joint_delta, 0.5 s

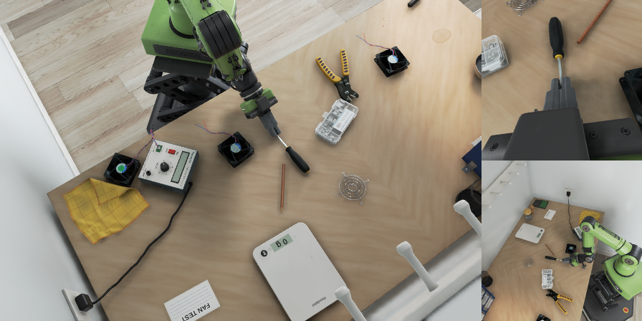R joints 59 65 12 139 -14 -77 -29, 333 -288 22, 61 -55 -57, -67 -74 0, 3. Torso joints 159. Camera 388 -874 1148, -11 39 -92, 98 20 -3

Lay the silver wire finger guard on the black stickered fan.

R498501485499459505467521
